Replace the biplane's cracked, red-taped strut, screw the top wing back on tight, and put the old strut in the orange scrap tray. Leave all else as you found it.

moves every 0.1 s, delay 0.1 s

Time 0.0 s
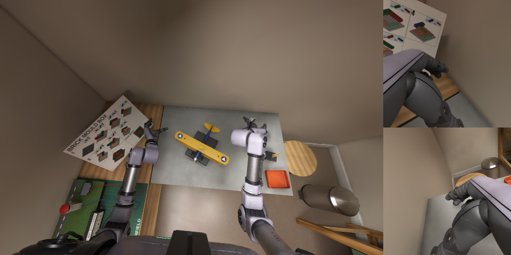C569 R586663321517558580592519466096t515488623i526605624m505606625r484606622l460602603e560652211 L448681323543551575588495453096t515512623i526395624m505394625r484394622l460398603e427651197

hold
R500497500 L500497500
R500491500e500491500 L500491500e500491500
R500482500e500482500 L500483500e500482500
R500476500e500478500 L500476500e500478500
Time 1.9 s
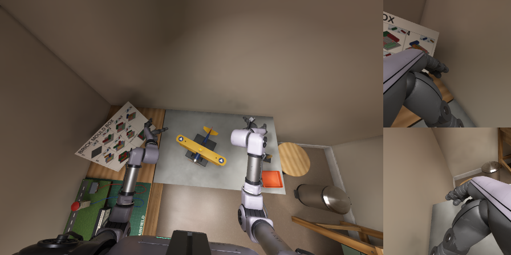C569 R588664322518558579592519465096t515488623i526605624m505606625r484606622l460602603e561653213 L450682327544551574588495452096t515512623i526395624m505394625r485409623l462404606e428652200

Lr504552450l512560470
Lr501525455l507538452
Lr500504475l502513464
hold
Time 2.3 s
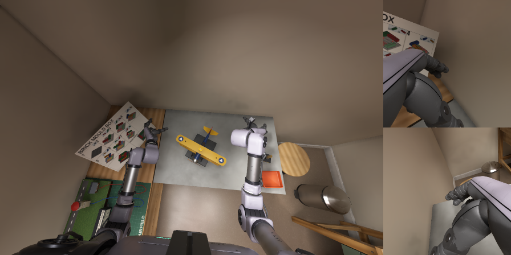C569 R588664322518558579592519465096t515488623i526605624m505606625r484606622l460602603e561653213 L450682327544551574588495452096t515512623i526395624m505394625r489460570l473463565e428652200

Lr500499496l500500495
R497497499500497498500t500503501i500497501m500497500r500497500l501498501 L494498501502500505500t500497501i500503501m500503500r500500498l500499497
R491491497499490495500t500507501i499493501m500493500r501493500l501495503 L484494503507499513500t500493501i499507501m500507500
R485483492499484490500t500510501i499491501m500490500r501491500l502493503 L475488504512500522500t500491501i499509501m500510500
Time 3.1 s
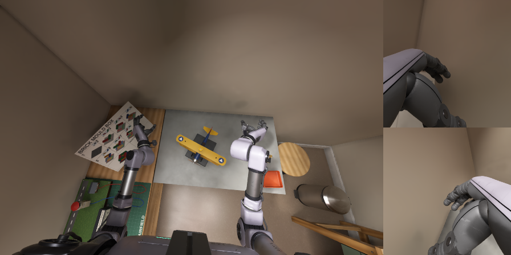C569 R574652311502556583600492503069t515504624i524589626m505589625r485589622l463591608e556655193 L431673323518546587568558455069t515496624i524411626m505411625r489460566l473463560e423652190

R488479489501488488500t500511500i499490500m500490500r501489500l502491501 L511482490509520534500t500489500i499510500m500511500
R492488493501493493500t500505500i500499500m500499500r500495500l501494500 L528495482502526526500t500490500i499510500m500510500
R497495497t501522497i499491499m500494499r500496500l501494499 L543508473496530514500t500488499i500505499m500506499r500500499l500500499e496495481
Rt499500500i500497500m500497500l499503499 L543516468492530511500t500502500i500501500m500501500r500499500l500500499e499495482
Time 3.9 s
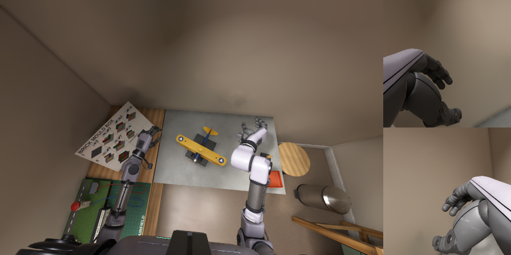C569 R573644313500556583597480514046t515516624i523577626m505578625r486578622l465578609e557653192 L451680307533574558473567431033t515476623i523428625m505427624r489460566l473463559e421646183

L457516487493503541500i500497500
L449510488493499543500r500500501l500500501
L444499489494494543500
L443489490495491542500
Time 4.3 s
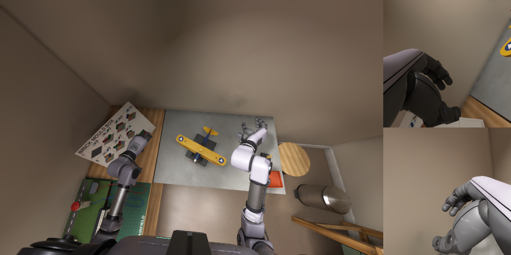C569 R573644313500556583597480514046t515516624i523577626m505578625r486578622l466578609e558653192 L428684301482585549442531425041t515482624i523425625m505425625r489460566l473463559e418644180

L450481491497490537500m500499500
L459478492499491531500
L472480494501493523500
L484486496501495515500
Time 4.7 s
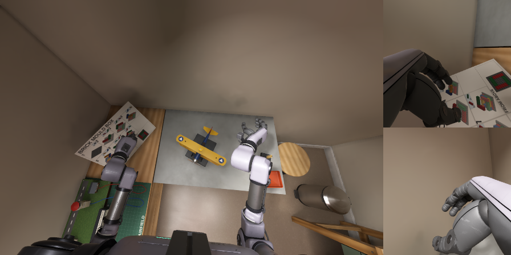C569 R573644313500556583597480514046t515516624i523577626m505578625r486578622l466578609e558653192 L408675298441568543444503417042t515482624i523425625m505424625r489460566l473463559e417642178

L493494498
hold
hold
hold
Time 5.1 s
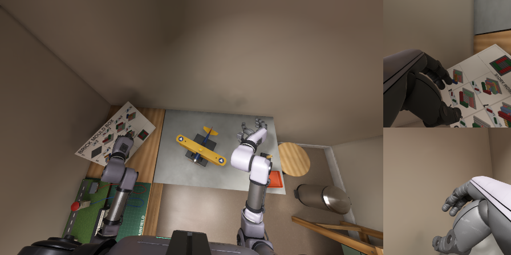C569 R573644313500556583597480513046t515516624i523577626m505578625r486578622l466578609e557653192 L406674297436565542446500416042t515482624i523425625m505424625r489460566l473463559e418643178

B499499498
B496497491
B490493479
B484489466
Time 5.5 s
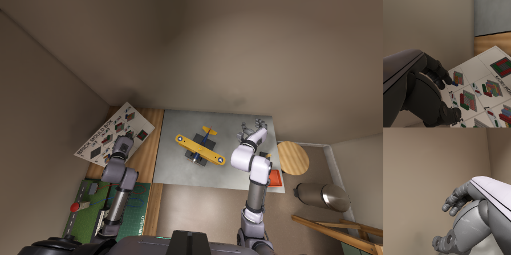C569 R573646305501555583597480513046t515516624i523577626m505578625r486578622l466578609e556655185 L406675291436565542445500417042t515482624i523425625m505424625r489460566l473463559e417644171

B478485454
B473483445
B469480437
B466478429
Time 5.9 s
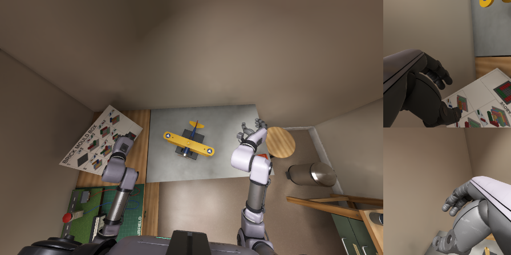C569 R574645306502556583597480510046t515516624i523577626m505578625r486578622l466578609e555654186 L407674296437564544443500418042t515482624i523425625m505424625r489460566l473463559e415643176

B464477426
B462477423
L500500499 B463477423
B464478426
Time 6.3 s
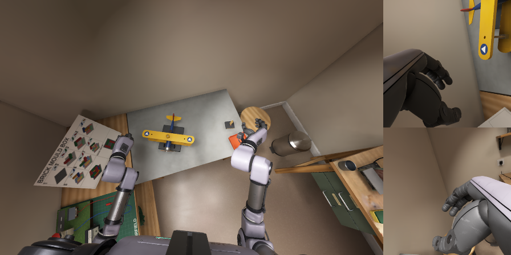C569 R581642303503556583598480509046t515516624i523577626m505578625r486578622l466578609e560651183 L414671295438565544442500419042t515482624i523425625m505424625r489460566l473463559e420640176

B466479430
B470481438
B475483447
B480486457
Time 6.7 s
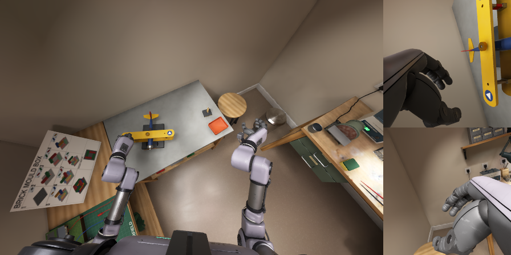C569 R576643305503556583597480510046t515516624i523577626m505578625r486578622l466578609e556652185 L408673295437565544443500418042t515482624i523425625m505424625r489460566l473463559e416642176

B484490467
B490494479
R499500501
hold
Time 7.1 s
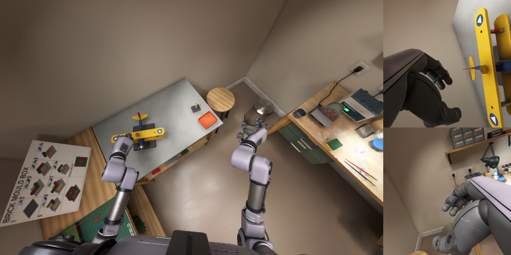C569 R580643310500556583597480513046t515516624i523577626m505578625r486578622l466578609e563651190 L413672295436565542445500416042t515482624i523425625m505424625r489460566l473463559e424641176

hold
hold
hold
hold
L500503504493501502500
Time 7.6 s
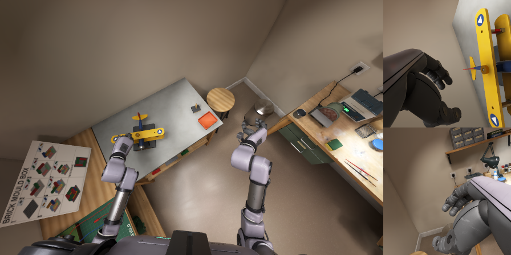C569 R579643310500556583597480513046t515516624i523577626m505578625r486578622l466578609e563652190 L412672295436565542445500416042t515482624i523425625m505424625r489460566l473463559e423641176

L500507508485504505500
L502511512478507507500
L502514513472509508500
L503515516469511506500
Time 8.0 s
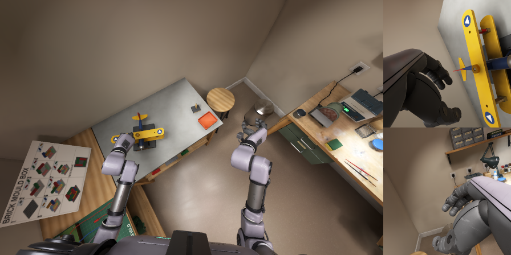C569 R579643310500556583597480513046t515516624i523577626m505578625r486578622l466578609e563652190 L412676298433568530441475424042t515482624i523425625m505424625r489460566l473463559e428647191

L503514516469514504500
L502515515470517501500
L501515514471519497500
L500513514473522493500
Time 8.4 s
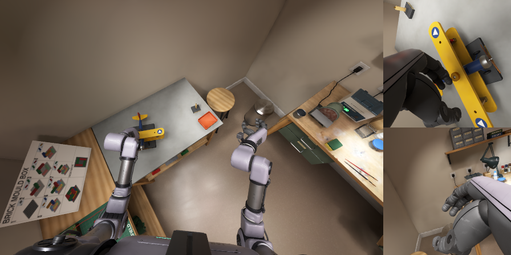C569 R579642310500556583597480513046t515516624i523577626m505578625r486578622l466578609e563652190 L413683304434574513428444458042t515482624i523425625m505424625r489460566l473463559e429650216

L499512514477523489500
L499513513480524485500
L498513512483525482500
L498512512486525480500
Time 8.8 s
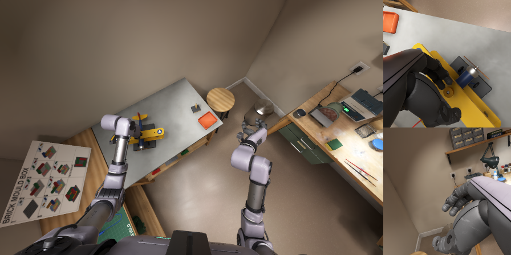C569 R579643310500556583597480513046t515516624i523577626m505578625r486578622l466578609e563652190 L414689310452588506412452506042t515482624i523425625m505424625r489460566l473463559e422644235

L498512511489524479500
L498512511492522478500
L497511510493521478500
L498508508495517483500
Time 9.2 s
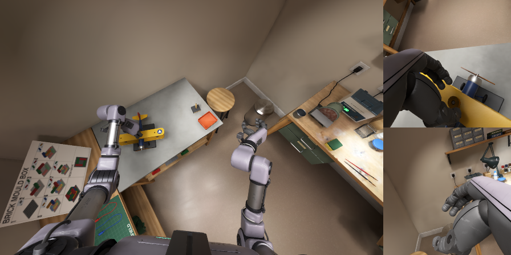C569 R579643310500556583597480513046t515516624i523577626m505578625r486578622l466578609e563652190 L414695315484599503411484542042t515482624i523425625m505424625r489460566l473463559e419636252

L499506506497512487500
L500504502498506493500
hold
hold
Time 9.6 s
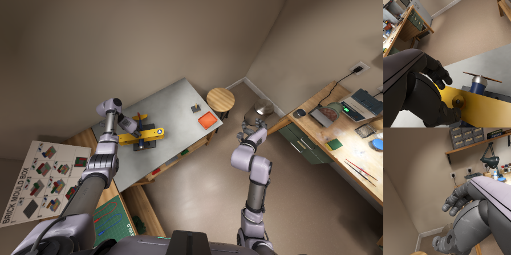C569 R579643311500556583597480513046t515516624i523577626m505578625r486578622l466578609e563652190 L414697317501600500417501556042t515482624i523425625m505424625r489460566l473463559e420630261

hold
L499505500500501501500
L499509500500502501500
L500512500500503500500
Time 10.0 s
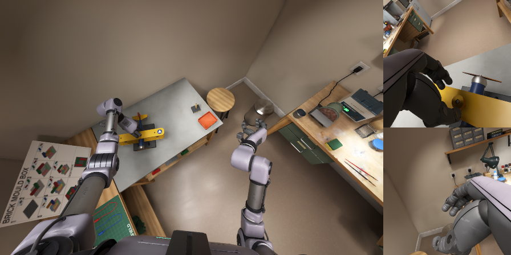C569 R579643310500556583597480513046t515516624i523577626m505578625r486578622l466578609e563652190 L414698316500600500418500557042t515482624i523425625m505424625r489460566l473463559e422630262

L500513500500503500500
L500513500500503500500
L500511500
L499508500500502500500
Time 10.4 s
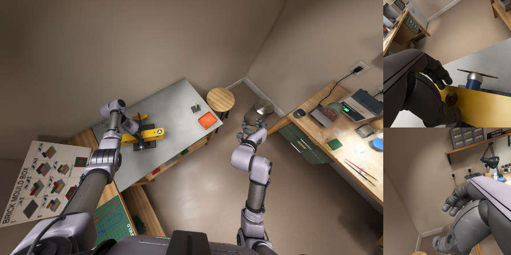C569 R579643310500556583597480513046t515516624i523577626m505578625r486578622l466578609e563652190 L414704316500600500420500560042t515482624i523425625m505424625r489460566l473463559e424627266

L500506500
L500503500
hold
hold
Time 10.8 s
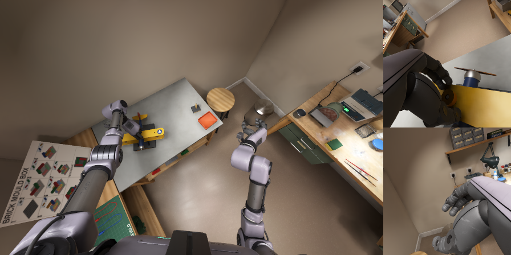C569 R579643310500556583597480513046t515516624i523577626m505578625r486578622l466578609e563652190 L414706316500600500421501562042t515482624i523425625m505424625r489460566l473463559e425626268

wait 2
Lt500497500i500502500m500503500
Lt500493500i499506500m500507500
L500500500500499500500t500490500i499509500m500509500
Lt500489500i499510500m500510500
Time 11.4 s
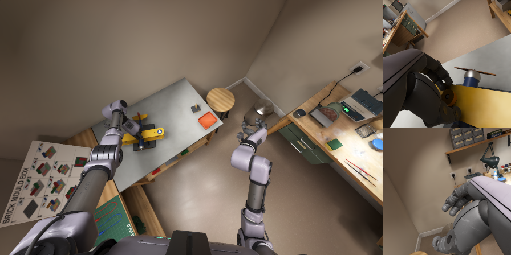C569 R579643310500556583597480513046t515516624i523577626m505578625r486578622l466578609e563652190 L414706316500600500421500561033t515478624i523429625m505429625r489460566l473463559e425626268

L500500500500499500500t500490500i499511500m500511500
Lt500498500i500502500m500501500
L500500500500498500500t501486495i500504498m500506497r500500498l500500499
L500500500500496500500t503468486i499512494m500514492r500500497l500500498
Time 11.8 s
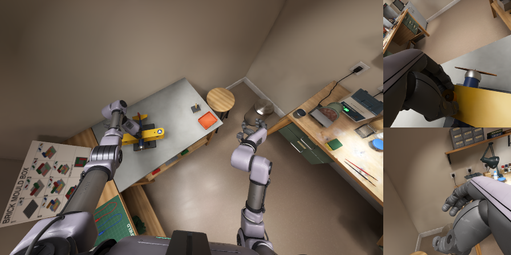C569 R579643310500556583597480513046t515516624i523577626m505578625r486578622l466578609e563652190 L414706316500600500420500560020t515472625i522437625m505435626r489460566l473463559e424626267

L500500500500490500500t506456475i498521491m500522488r500500497l500500497
L501499500500481500500r500500497
L501499501501465500500t506456475i498523491m500525487r500500497l500500498
L501500501501451500500r500500497l500500498
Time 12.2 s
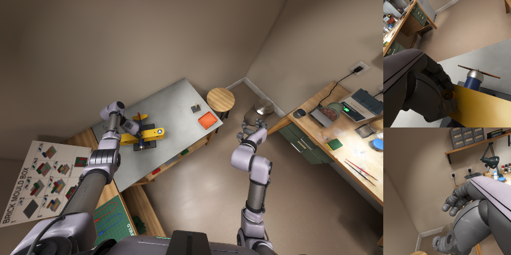C569 R579643310500556583597480513046t515516624i523577626m505578625r486578622l466578609e563651190 L414706316500600499409500541015t516467623i522438624m505436625r489460562l473462556e419632258

L501499501501444500500i498523490r500500497l500500498
L501499502501442500500t506457474m500526486r500499497l500499498
L500500502501442500500
L499500503501443500500r500499498l500499498
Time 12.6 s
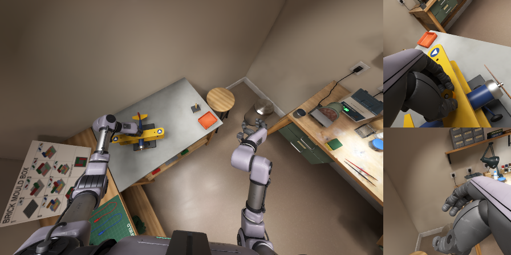C569 R579643310500556583597480513046t515516624i523577626m505578625r486578622l466578609e563651190 L415706316499600499408499461015t516467623i522439624m505436625r488459558l473462554e407639231

L499500503501443500500
L498499502502443501500
L497499502501443502500t505457474r500499499l500499499
L497500502501443501500
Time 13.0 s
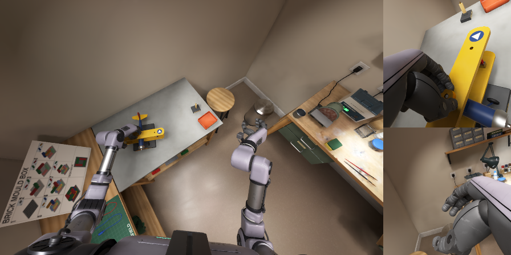C569 R579643310500556583597480513046t515516624i523577626m505578625r486578622l466578609e563652190 L415706316501600499468500405015t516467623i522439625m505436625r488458557l473461552e415646214

L496500502500442501500
L496499501500442502500
L496499501499443502500
L496500500499443502500
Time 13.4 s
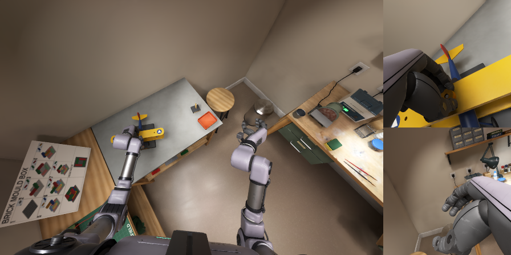C569 R579642311500556583597480513046t515516624i523577626m505578625r486578622l466578609e563652190 L415706317502600500550500413015t516467623i522439625m505436625r488458556l472460551e435651216

L495500499499442502500
L495500498499443501500
L495500498498444501500
L496500497497442501500
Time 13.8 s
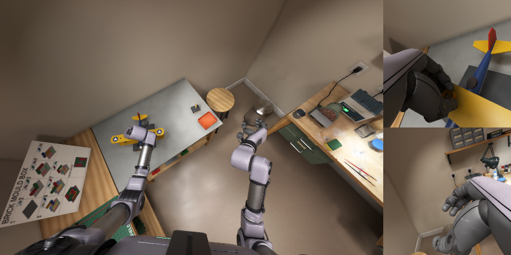C569 R579642311500555583597480513046t515516624i523577626m505578625r486578622l466578609e563652190 L415706318501600502598499480015t516468623i522439624m505436625r488458556l472460551e447649233

L497499496498442500500
L497499496498444500500
L498499496498449500500
L499499496498455499500t505456475i498520491m500525487l500499499
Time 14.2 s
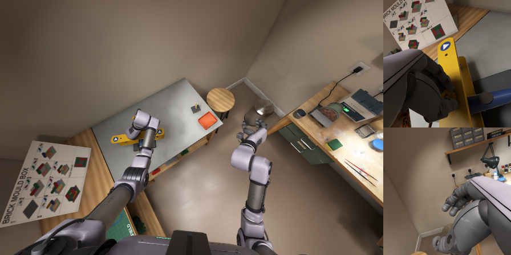C569 R579642311500555583597480513046t515516624i523577626m505578625r486578622l466578609e563652190 L414706318500600502580499559015t515468623i522440624m505436625r488458556l472460551e447639256

L500499496498465499500
L500499496498475499500
L501499496498487499500
L501499497498495499500t506457476m500525487
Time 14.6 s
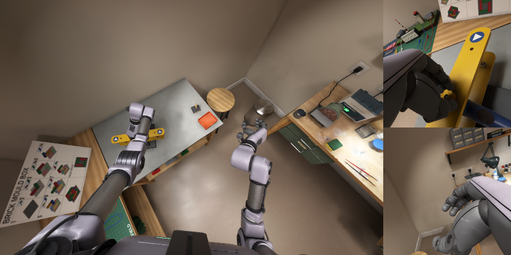C569 R579642311500555583597480513046t515516624i523577626m505578625r486578622l466578609e563652190 L413706318499600501546499589015t514468623i522440624m505436625r488458556l472459550e444633265

hold
Lt506458477i499519492m500524487
Lt504467485i499514494m500519491
L501500497499501499500t501488496i500505498m500507497
Lt500500499i500499500m500499500
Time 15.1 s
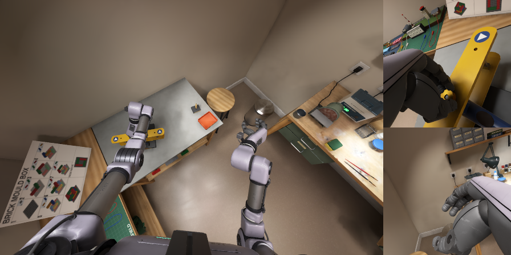C569 R579642311500556583597480513046t515516624i523577626m505578625r486578622l466578609e563652190 L413706318499600501544500590016t514469624i522440624m505436625r488458556l472459550e444632266

L502500497499501499500t500500499
Lt500499500i500499500m500499500
L501500498499502499500t500499500i500499500m500499500
L501500499499504499500t499500500i500497500m500497500
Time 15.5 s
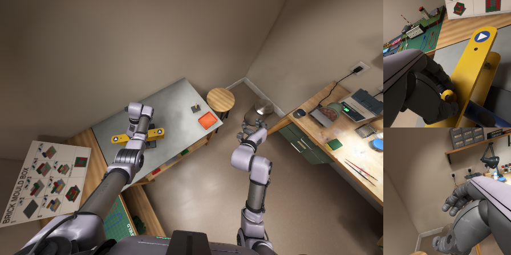C569 R579643311500556583597480513046t515516624i523577626m505578625r486578622l466578609e563652190 L413706317500600501545500589021t515472624i522438624m505435625r488458556l472459550e444633265

L501500499499509500500t500505500i501493500m500494500r500501503l500501502
L501500499500518500500t500508500i501491501m500493500r500502506l501502505
L501501500500534500500r500502506l501502506
L501501500500548500500t500502500m500499500r500501506l500502505
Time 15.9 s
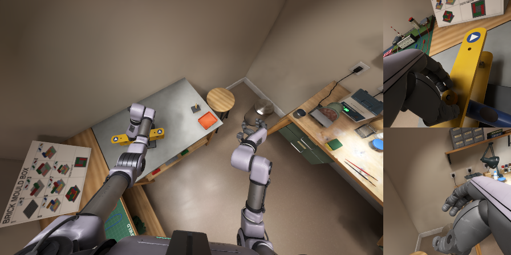C569 R579643311500556583597480513046t515516624i523577626m505578625r486578622l466578609e563652190 L414706317500600500569500572036t515479624i523429625m505428625r489460561l473462555e446638258

L501500500500553500500r500500504l500501504
L501500500500555500500r500500503
L500500500500556500500
L501500499501555500500l500500501
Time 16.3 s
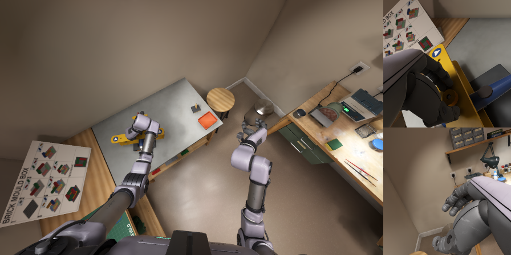C569 R579643310500556583597480513046t515516624i523577626m505578625r486578622l466578609e563652190 L414706317501600499600499500035t514479624i523428625m505428625r489460566l473463559e447648236

L501500499501556500500
L500500499501556500500
L500500500501556500500
L500500500501556500500
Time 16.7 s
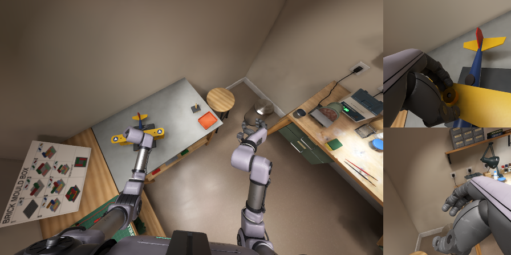C569 R579643310500556583597480513046t515516624i523577626m505578625r486578622l466578609e563651190 L414706317500600499567499426035t514479624i523428625m505428625r489460566l473463560e438651217

L500500500501555499500
L499499500501555499500
L499499500500555499500
L500499500500556499500
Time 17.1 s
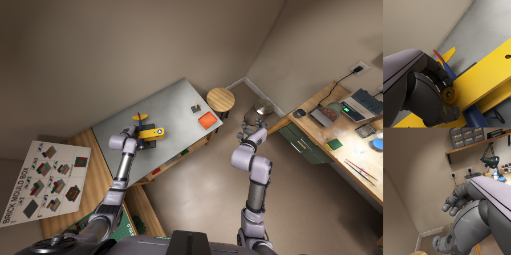C569 R579643310500556583597480513046t515516624i523577626m505578625r486578622l466578609e563651190 L415706316499600499491499400035t514479624i523428625m505428625r489460566l473463560e419647213

L499499501500556499500
L499499500500555498500t501499500
L499498501500555498500
L499498501499555499500
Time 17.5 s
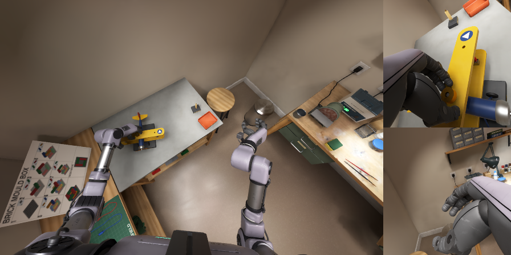C569 R579643310500556583597480513046t515516624i523577626m505578625r486578622l466578609e563652190 L414706316498600500421499439035t515478624i523428625m505428625r489460566l473463560e407640226

L499498501499556499500
L499499501499556499500
L499499501499556499500
L500498501498554499500
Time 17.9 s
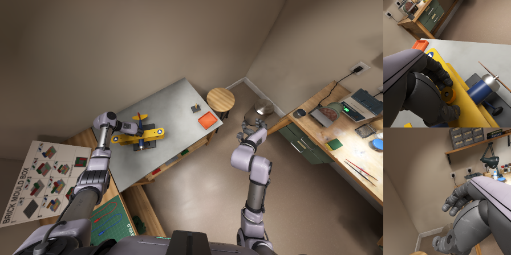C569 R579643310500556583597480513046t515516624i523577626m505578625r486578622l466578609e563652190 L414706317499600502402499518035t515478624i523428625m505428625r489460566l473463560e415634252

L501498500498545500500
L502498500498535500500
L501499499499518500500
L501498500499506500500
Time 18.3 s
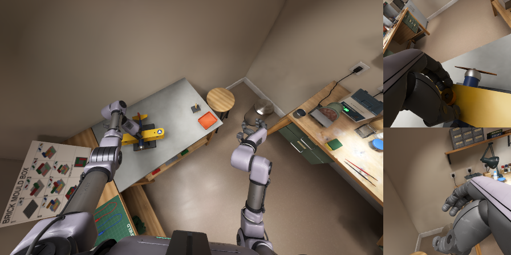C569 R579642311500555583597480513046t515516624i523577626m505578625r486578622l466578609e563652190 L414706317500600501422500563035t515478624i523428625m505428625r489460566l473463560e425626268

hold
hold
hold
hold
Lt500498500i500504500m500503500
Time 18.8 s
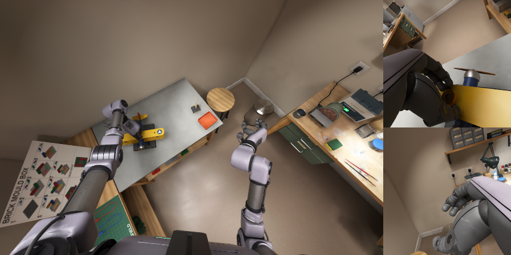C569 R579643310500556583597480513046t515516624i523577626m505578625r486578622l466578609e563652190 L414706316500600500423500564035t515478624i523428625m505428625r489460566l473463560e425626268

Lt500494500i499507500m500507500
L499500501500499500500t500491500i499510500m500510500
Lt500490500i499505500m500505500
L500500500500498500500t500497500i500505500m500502500
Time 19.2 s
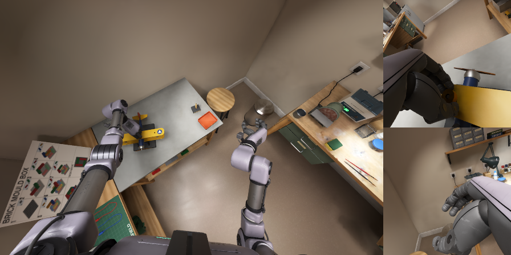C569 R579643310500556583597480513046t515516624i523577626m505578625r486578622l466578609e563652190 L414705317500600500422500563021t515471624i522436626m505435626r489460566l473463560e425625269

L500500500500496500500t500496499i500504499m500504498l500500499
L500500500500490500500t501490497i499507498m500507497r500500497l500500497
L500500500500481500500t501488496i499507497m500508497
L500501500501465500500t501488496r500500497l500500497
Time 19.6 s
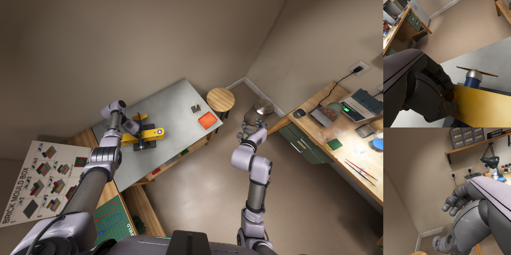C569 R579643310500556583597480513046t515516624i523577626m505578625r486578622l466578609e563652190 L414706316500600499413500550018t515470624i522438625m505436625r489460563l473463557e422629264

L500500501501450500500t501487496i499507498m500509497r500500497l500500498
L500500501501444500500t501486495i499509497m500510496l500500498
L500500501501442500500t501485495i499510497r500500497l500500498
L500500501501443500500r500499497l500499498
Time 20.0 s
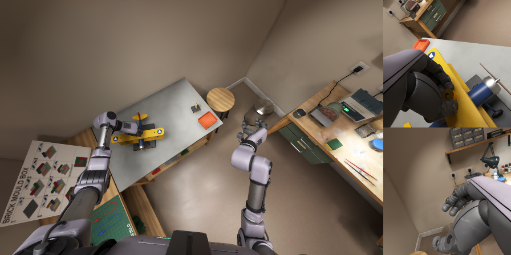C569 R579643310500556583597480513046t515516624i523577626m505578625r486578622l466578609e563651190 L414706316499600499403499474017t516469623i522438625m505436625r489460560l473463554e409638238

L499500502501442500500i499509497l500499498
L499500502501442500500r500499498l500499498
L498499502502442500500
L498500502502443501500
